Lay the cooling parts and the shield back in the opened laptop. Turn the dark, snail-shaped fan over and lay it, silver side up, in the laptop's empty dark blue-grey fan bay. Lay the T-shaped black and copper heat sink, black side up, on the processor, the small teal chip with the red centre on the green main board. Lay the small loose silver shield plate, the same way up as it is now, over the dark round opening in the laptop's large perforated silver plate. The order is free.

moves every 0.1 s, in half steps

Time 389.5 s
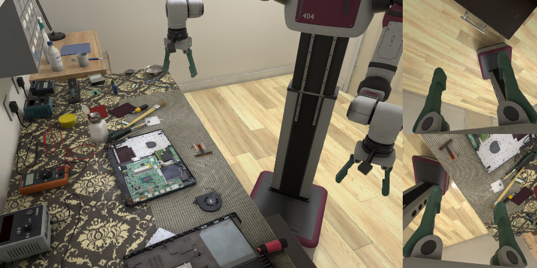C536 R480620508500600500410500543100e489540565 L607654400500600500410500543100e628611456

R500500500500500500474 L500500500500500500460
R484500502499506503500 L489498498500500506460
R456502504498514505500 L470494494501500515460
R433506508498522505500 L450488491503500525500
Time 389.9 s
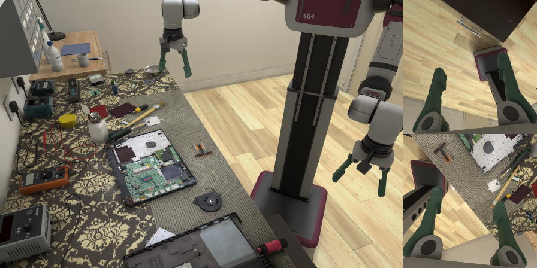C536 R473620509498600499413499549094e489541565 L603654399492600501410493543097e628611455

R414510516498530507500 L434480491503500531500
R411514525498534507500 L428474491505500535460
R419520535500534504500 L429470493507500536460
R430524541501534502500 L430464497507500536460
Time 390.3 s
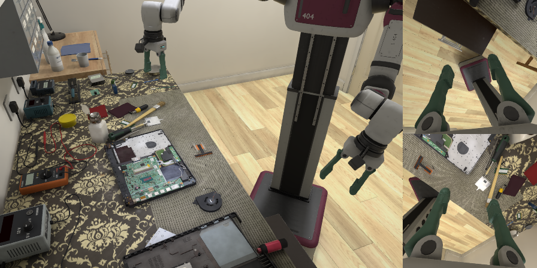C536 R457623514495600499426497567074e490552567 L589649397470595504414472542068e628608451

R442530545502534499500 L434460500507500536466
R455536549504534494500 L434454500510500537500
R466542551505534492500 L435454503512502536500
R481548550507532489500 L436456505511502534500
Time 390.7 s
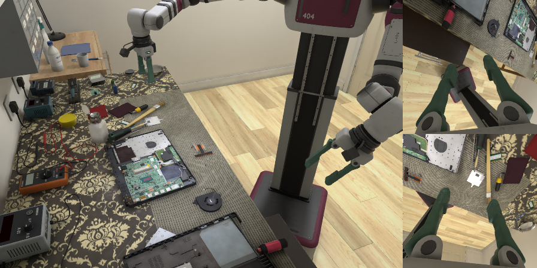C536 R446631525500600502446499584074e490564566 L574639397446584511425447540052e628606447

R492552548506530487500 L438460506513500534500
R503548542506524487500 L443464507515500535500
R510540532506520487500 L446464505515500535500
R510526520503512492500 L450464504515498533500
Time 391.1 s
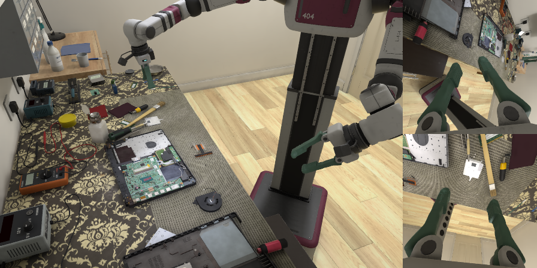C536 R446642534513599504465501594074e492573563 L559630399425563520444424532034e628603444

R505510507501504497500 L453464501515496533500
L457464499517494532500
L460462496518492532500
L465458492518492530500
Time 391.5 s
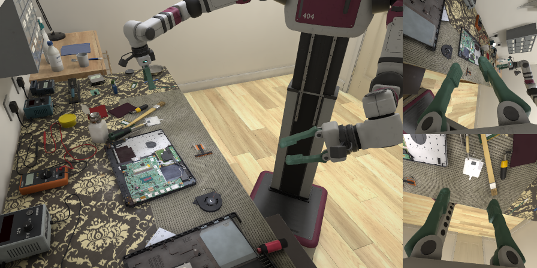C536 R447643535513599504465500594074e492574563 L551623399413544523460411520034e628601441

L469458491518492530500
L475464490516492526500
L483470489513492518500
L491480493509494512500
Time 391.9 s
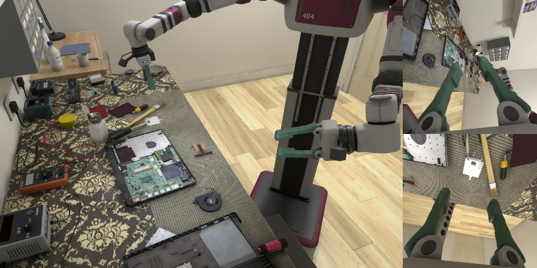C536 R447643535513599505465500594074e492574563 L545614397405524522477403507034e628599439

L497492497
hold
hold
hold
R500504500 L501504502
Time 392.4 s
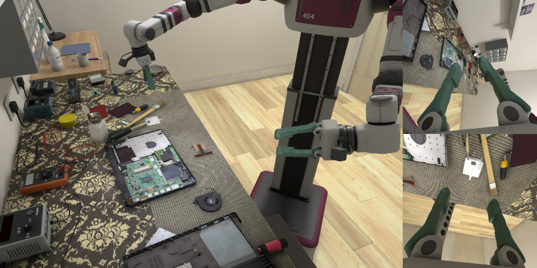C536 R447643535513599505465500594074e492574563 L544613396405522521479402505034e628599439

R500514500e499516498 L501514502e501516502
R500528500e500530500 L500528500e500532500
R500540500e500540500 L499542498e500540500
R500550500e500550496 L499550498e499540498
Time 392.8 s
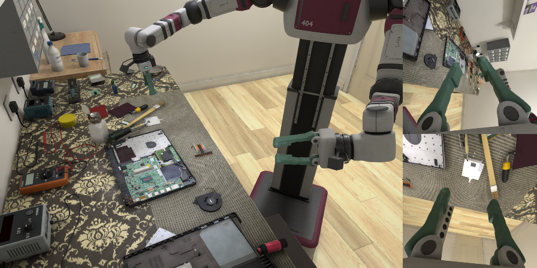C536 R447649535513599505465500594074e492580563 L544620396405522521479402505034e628605439

R499552498e502552495 L500550500e500540500
R499544498e501546497 L500544500e500540500
R500538500e500540500 L500540500e500540500
R501536502e500538500 L502538499e500540500
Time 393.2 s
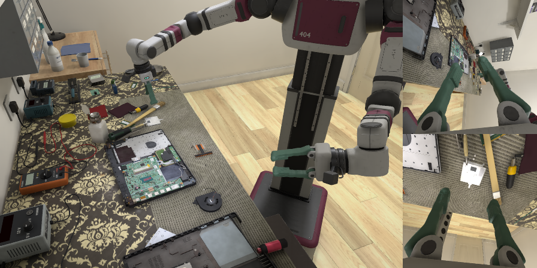C536 R447661535513599505465500594074e492591562 L544631396405522521479402505034e628614439

R501538502e500538500 L502538499e500540500
R500540500e500540500 L500540500e500540500
R500540500e500540500 L500540500e500542500
R500540500e500540500 L500540500e500542500
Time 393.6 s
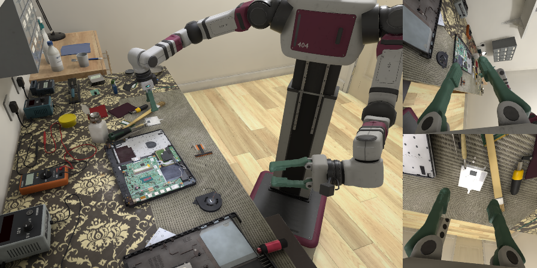C536 R446670535513599505465500594074e492600562 L544640396405522521479402505034e628623439

R500538500e500540500 L500540500e500542500
R502532499e499534503 L500532500e501542502
R502518499e498520505 L500518500e503534501
R500506500
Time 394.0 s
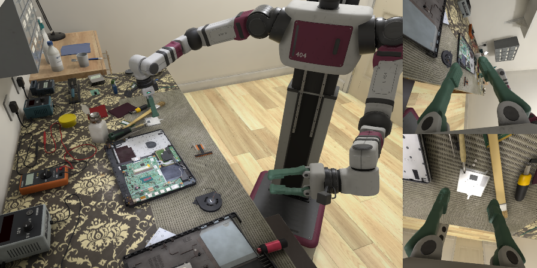C536 R447675535513599505465500594074e492607563 L544646396405522521479402505034e628632439

hold
hold
hold
hold
R498522501500502500500
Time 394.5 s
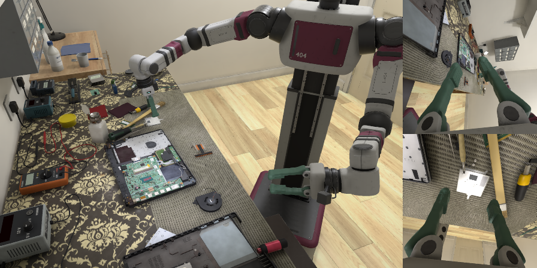C536 R446675535513599505465500594074e492607563 L544646396405522521479402505034e628632439

R498542501
R499548498500502500500
R501542497
R502532499
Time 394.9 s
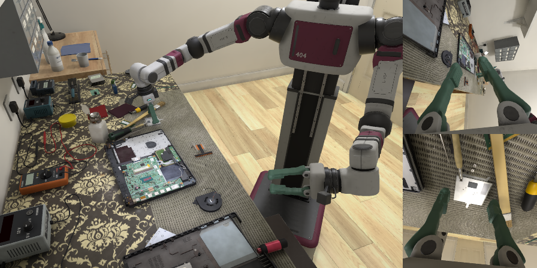C536 R446685535514599504466501594074e494615558 L544646396405522521479402505034e628632439

R500520500
R503510501
R500502500
R500500500
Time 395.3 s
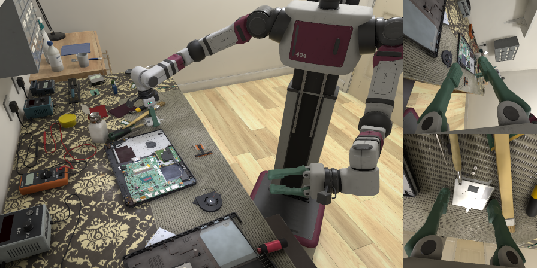C536 R446688535513599504466500594074e494617556 L544646396405522521479402505034e628632439

R500500500500500500476
hold
hold
hold
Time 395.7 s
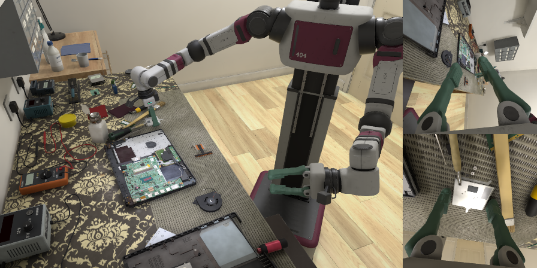C536 R446688535513599504466500594066e494617556 L544646396405522521479402505034e628632439

hold
hold
hold
hold
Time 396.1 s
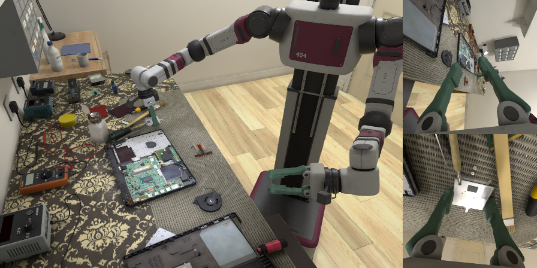C536 R446688535513599504466500594061e494617556 L544646396405522521479402505034e628632439

hold
hold
hold
hold
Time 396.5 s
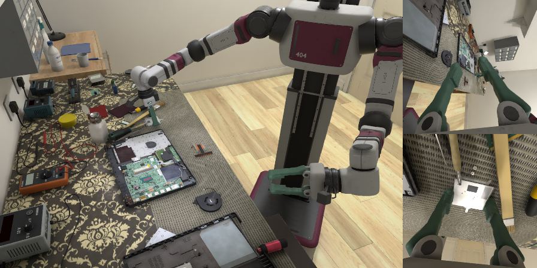C536 R446688535513599504466500594061e494617556 L544646396405522521479402505034e628632439

R510480505
R519458506
R512446481498500501500
R498446449496498501500 L503498501
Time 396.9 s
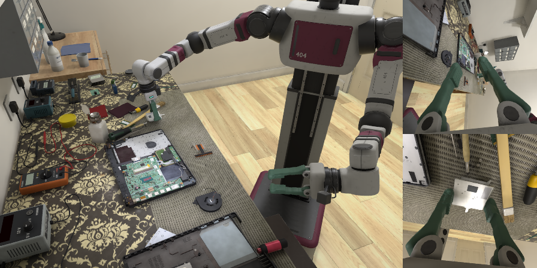C536 R448679532512599504466501594061e494611563 L544646396405522521479402505034e628632439

R487468421
R485492403498496501500
R493504396
R501506397501496502500
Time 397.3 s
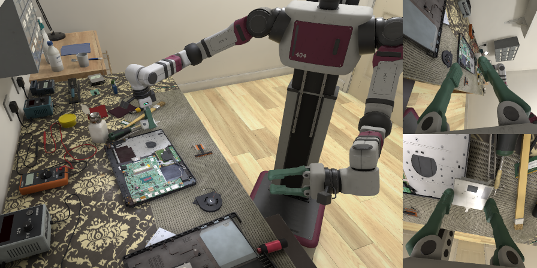C536 R446677511512599503464502593061e492617547 L544646396405522521479402505034e628632439

R512502401500492500500
R518500406502492499500
R517498421504492499500
R516496440504494499500
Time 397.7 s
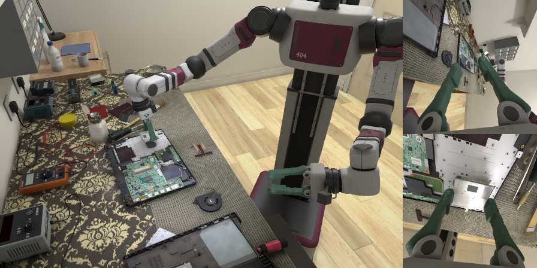C536 R450676492513599506458500591061e493622526 L544646396405522521479402505034e628632439

R510496470
R503498492
hold
hold
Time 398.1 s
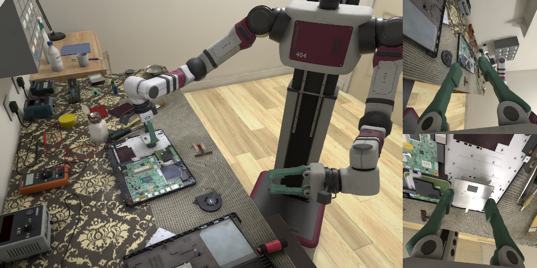C536 R451676489513599506458500591061e494622522 L544646396405522521479402505034e628632439

hold
hold
R500514500
R501526502
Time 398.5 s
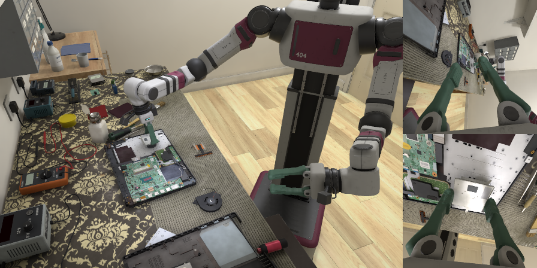C536 R451677489513599506458500591061e494622521 L544646396405522521479402505034e628632439

R500530500
R502528499
R501522497
R500514500
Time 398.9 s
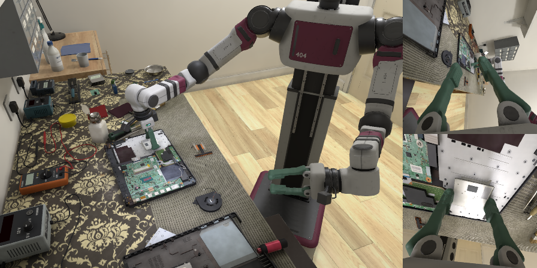C536 R451684489513599506458500591061e496624519 L544646396405522521479402505034e628632439

R500508500
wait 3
R500502500500500500510
R500502500500500500509
hold
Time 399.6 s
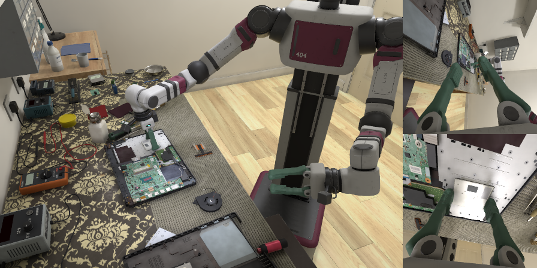C536 R451684489513599506458500591061e496624519 L544646396405522521479402505034e628632439

hold
hold
hold
hold
hold
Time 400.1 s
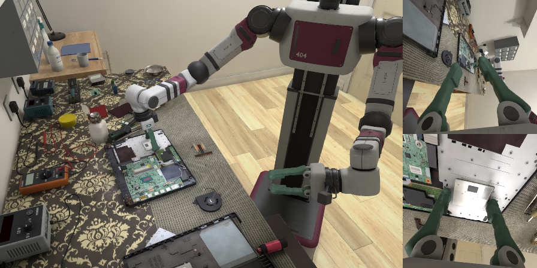C536 R451684489513599506458500591070e496624518 L544646396405522521479402505034e628632439

R499476498
R503454490498502501511
R516454464499504503500
R531468435500506504500
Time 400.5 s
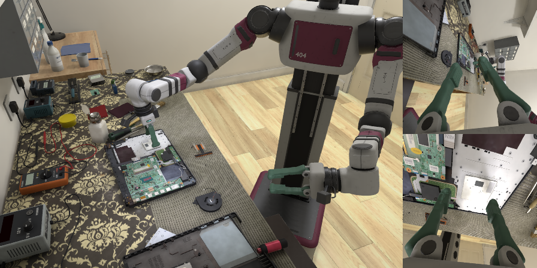C536 R452677486512599505459500591070e495623520 L544646396405522521479402505034e628632439

R539486417500506504500
R541500412497506503500 L501502497
R544502413498506505500
R545500416498506505500
